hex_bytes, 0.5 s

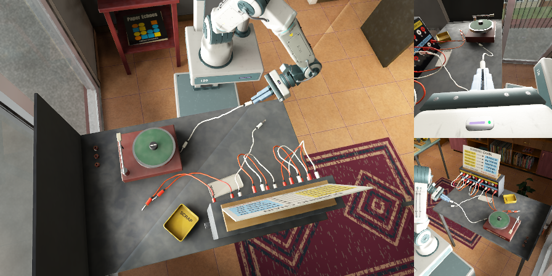R 232 870 518, -80 49 -36, -41 0 91, 4. Camera 1020, 5 93 38, 100 -5 0

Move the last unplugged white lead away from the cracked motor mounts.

2D481A6C07F077A7FAFF8
